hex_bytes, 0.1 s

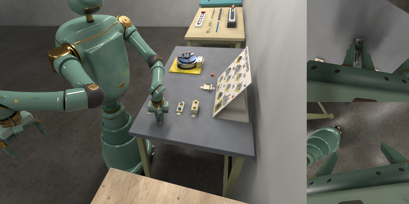R -525 531 460, 0 100 0, -48 0 -88, 110. L -39 778 791, 0 100 -1, -99 0 15, 18. Base. Camera 805, -6 63 77, 100 10 0

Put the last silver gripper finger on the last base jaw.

8008008008008008000006B77A37538048077C6FFF800800800
